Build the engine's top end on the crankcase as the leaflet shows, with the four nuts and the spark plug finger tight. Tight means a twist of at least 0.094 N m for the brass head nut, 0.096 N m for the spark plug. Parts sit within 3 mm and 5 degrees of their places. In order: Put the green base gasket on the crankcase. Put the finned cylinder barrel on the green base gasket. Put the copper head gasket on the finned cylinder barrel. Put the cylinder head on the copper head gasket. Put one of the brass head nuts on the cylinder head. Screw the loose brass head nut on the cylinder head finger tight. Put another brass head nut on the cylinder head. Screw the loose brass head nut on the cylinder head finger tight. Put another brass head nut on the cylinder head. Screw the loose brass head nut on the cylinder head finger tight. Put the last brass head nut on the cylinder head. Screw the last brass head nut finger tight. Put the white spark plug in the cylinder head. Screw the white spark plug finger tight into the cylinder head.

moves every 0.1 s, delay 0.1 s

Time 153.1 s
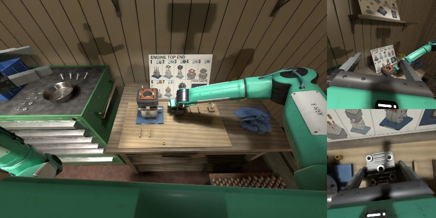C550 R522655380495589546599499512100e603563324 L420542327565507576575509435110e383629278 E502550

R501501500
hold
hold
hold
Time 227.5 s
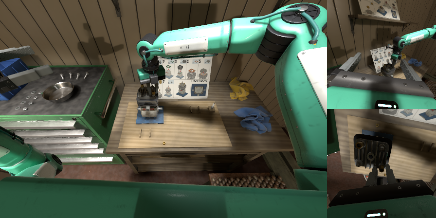C550 R488603359501600501589499546023e574527327 L420542327565507576575509435110e383629278 E502550

R501500499500443500500
R501499499500443500500
R501499499500443500500
R501499499500443500500e501509502
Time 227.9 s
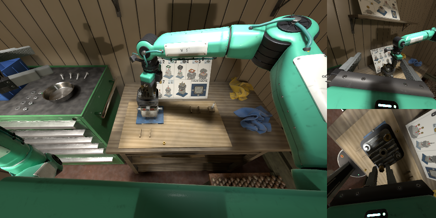C550 R488603359501600501526499597023e575533329 L420542327565507576575509435110e383629278 E502550

R501499498500443500500
R501499498500443500500
R501500499500443500500
R501499499500455500500
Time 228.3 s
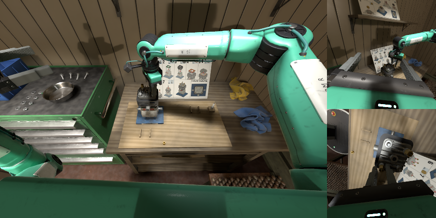C550 R488603359501600501446500584023e576536330 L420542327565507576575509435110e383629278 E502550

R501499499500477500500
hold
hold
hold
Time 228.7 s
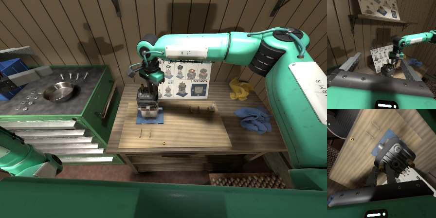C550 R488603359501600501423500564023e577539330 L420542327565507576575509435110e383629278 E502550

R501499499500500500477
hold
hold
hold
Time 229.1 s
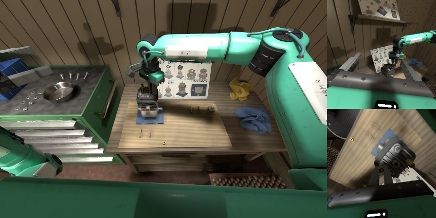C550 R488603359501600501423501564012e577539330 L420542327565507576575509435110e383629278 E502550

R501499499500512500500
R501499499500533500500e497494499
R501499499500548500500
R501499499501553500500
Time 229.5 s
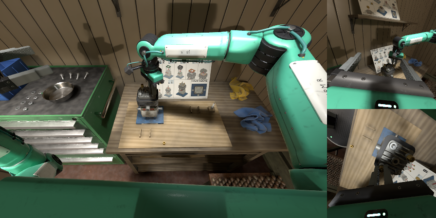C550 R488603359501600500446500584012e576537330 L420542327565507576575509435110e383629278 E502550

R501499499501554500500
R501499499501554500500
R501499499500554501500e497490498
R501499499500554501500
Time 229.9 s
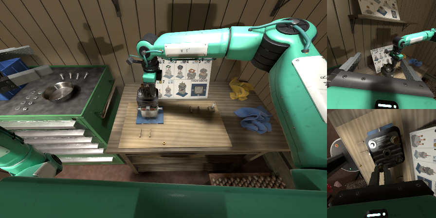C550 R488603359501600500521499598012e576534329 L420542327565507576575509435110e383629279 E502550

R501499498501554500500
R501499498501553500500
R501499498500553500500
R501499498500554500500
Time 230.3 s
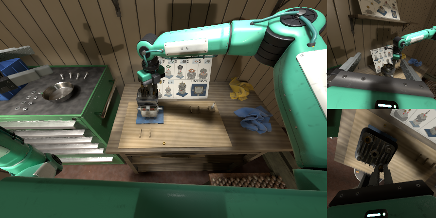C550 R488603359501600501584499554012e575529328 L420542327565507576575509435110e383629278 E502550

R501499498500554500500
R501499498500554500500e493487496
R501499498500554500500
R500499498500554500500
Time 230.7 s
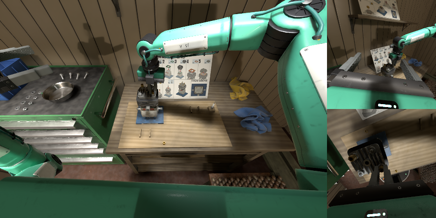C550 R488603359501600501598499478012e573524326 L420542327565507576575509435110e383629278 E502550

R500499498500554500500
R500499498500554500500
R500499498500550500500
R500499498500543501500
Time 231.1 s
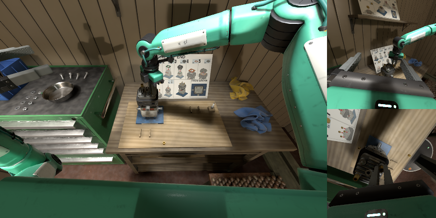C550 R488603359502600501555500416012e570519324 L420542327565507576575509435110e383629279 E502550

R500499499500530501500
R500499499500515500500
R501499499
hold
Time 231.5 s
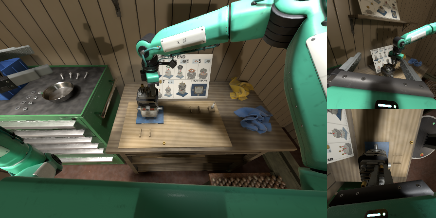C550 R488603359502600500523500403013e568515323 L420542327565507576575509435110e383629279 E502550

hold
R501499499500500500510
hold
hold
hold
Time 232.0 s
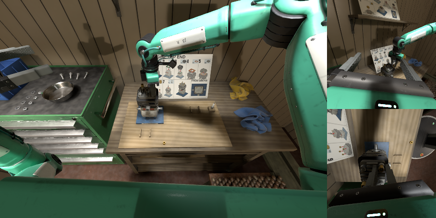C550 R488603359502600500523500403023e568515323 L420542327565507576575509435110e383629279 E502550

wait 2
R501495499
R502491498501499500500
R505483498501495499500
R510478496501489497500
R520478494502481495500
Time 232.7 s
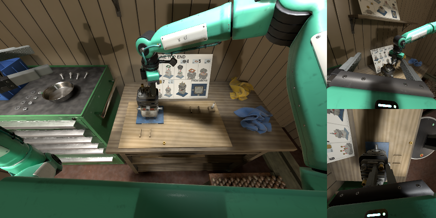C550 R489599359502600501525500403023e569514322 L420542327565507576575509435110e383629279 E502550

R530481491503475494500
R542488488504471493500
R550495486504469492500e537487487
R554498486505469493500
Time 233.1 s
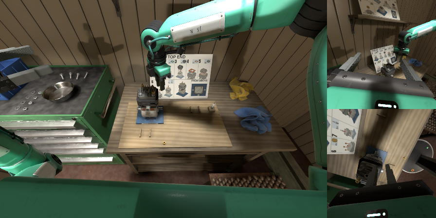C550 R500592356509599507556501417023e579508318 L420542327565507576575509435110e383629279 E502550

R554499486507469494500
R553502485508468494500
R552503486508468495500
R551506486508468496500e556506472
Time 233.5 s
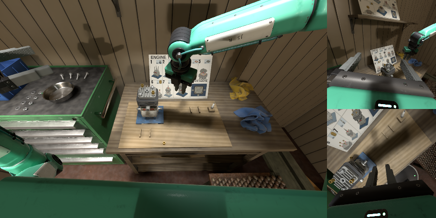C550 R523592351512597522587500451023e599505310 L420542327565507576575509435110e383629279 E502550

R550509487508469497500e557511469
R544509487508472498500e555516468
R537508489507476499500e550519469
R527506491505483500500e536516475
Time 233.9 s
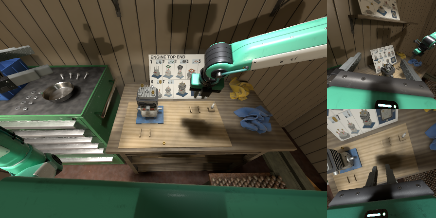C550 R543595346503593536600499495023e623509297 L420542328565507576575509435110e383629279 E502550

R517504494503489500500
R507501497
hold
R499499499500500500500
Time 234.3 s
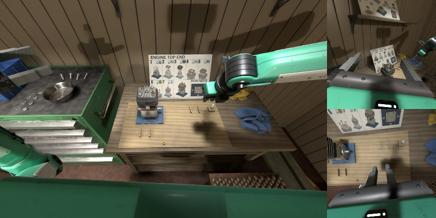C550 R551598344496591541599498513023e634514289 L420542328565507576575509435110e383629279 E502550

R500499499
hold
hold
L501499499
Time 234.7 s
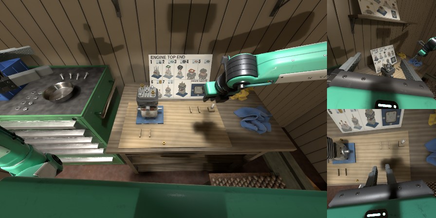C550 R551598344496591541599498513023e635514289 L420542328565507576575509435110e383629279 E502550

L503499501499501499500
L506499504497503498500
L510499507495505498500e502496511
L513500509494507498500e504495515
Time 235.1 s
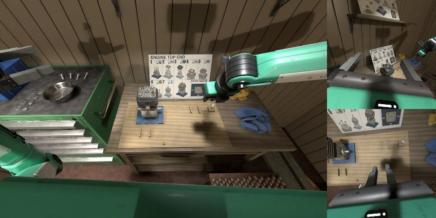C550 R551598344496591541599498513023e635514289 L421542329566508575574507433110e383629279 E502550

L517499511492508497500e504494516
L520499513490509496500e504491517
L524500514489510497500e504490519
L528501516487511497500e505488522
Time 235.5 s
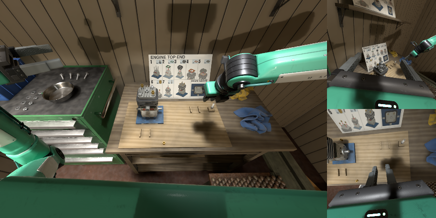C550 R551598344496591541599498513023e634514289 L428542334575513565566495425110e384626286 E502550

L531501517485511498500e506485524
L535502517483512499500e506483525
L538503517482512501500e507481526
L541505516480511502500e507479527
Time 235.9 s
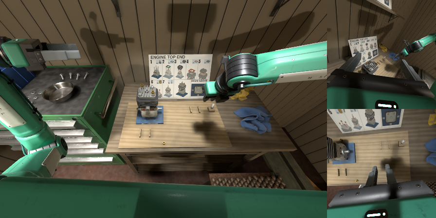C550 R551597344496591541599498513023e634514289 L441543341585523548552476418110e386619296 E502550

L543507515479510504500e507476527
L544509514478509506500e508474527
L544511514478508509500e507472526
L543515513477506511500e507469525
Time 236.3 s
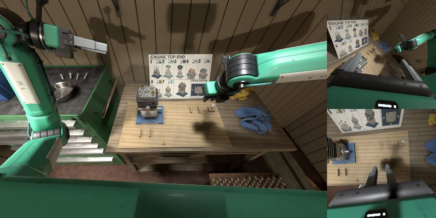C550 R551597344496591541599498513023e634514289 L459546348589539524542454422110e389609307 E502550

L541518511477504513500e508468524
L538520511477502515500e508467523
L534523510478499517500e508465521
L529525510479496518500e506465518
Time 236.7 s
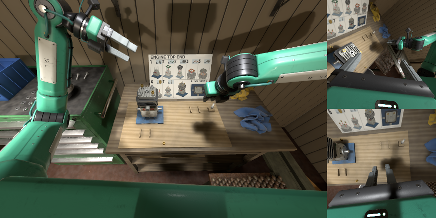C550 R551597343496591541599498513023e634514289 L476554354580560501547438437110e392596317 E502550

L523526511480494519500e507464517
L516527512481492520500e507464515
L510526512483490521500e507464513
L504525513485489521500e505464510
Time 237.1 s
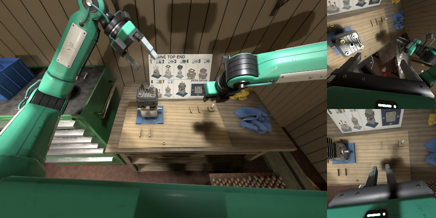C550 R551597343496591541599498513023e634514288 L487566359561578485568438461110e395581324 E502550

L498524514487487520500e506466509
L493521515489486520500e506468507
L488519515491486519500e505470505
L485515514492486518500e505470504
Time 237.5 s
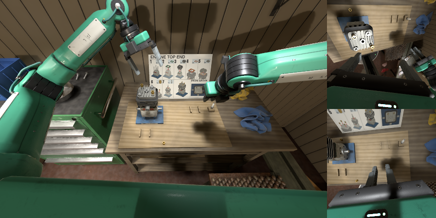C550 R551597343496591541599498513023e634514288 L487576365539589476589457486110e397566328 E502550

Re499499502 L483513514494485517500e504472503
Re499500500 L482510513495486515500e504475502
L481507512496487513500e504480501
L482504511497488512500e505481501
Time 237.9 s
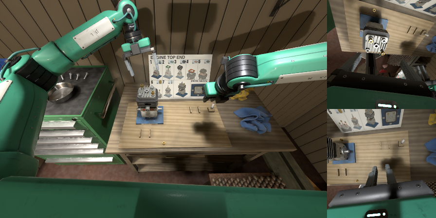C550 R551598343496591541599499513023e634513288 L480583371521594473598481509110e398555329 E502550

L483503509498490510500e503483500
L485502507499492508500e504487501
L488501505500494506500e501491499
L492500503500496504500e502494500
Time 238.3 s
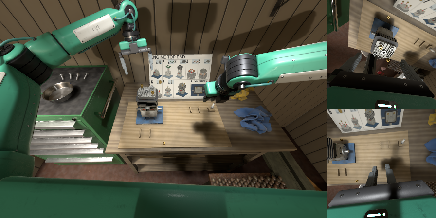C550 R551598343496591541599499513023e634513288 L473585376511595472597496524110e399547329 E502550

L496499501500498502500
L499499499500499501500
L500499499
hold
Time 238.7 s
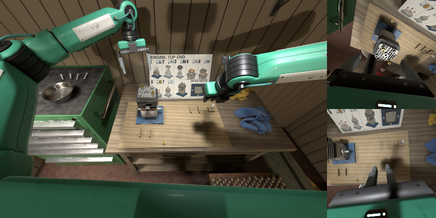C550 R551598343496591541599499513023e634513288 L471585377508596472596500528110e399546329 E502550

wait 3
L499499498
L499498497
hold
hold
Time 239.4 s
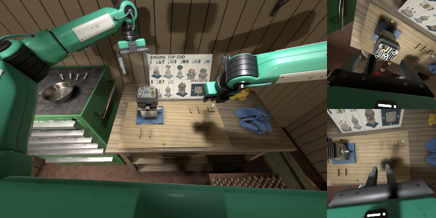C550 R551598343496591541599499513023e634513288 L471585377508596472596500528110e399546328 E502550

hold
L500505501500500500460
L501512503500500500460
L501522506500500500460
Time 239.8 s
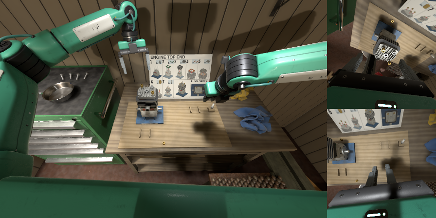C550 R551598343496591541599499513023e634513288 L471587377508596472596500528091e399546329 E502550

L502531509500500500460
L502541511500500500461
L503546513
L503548514
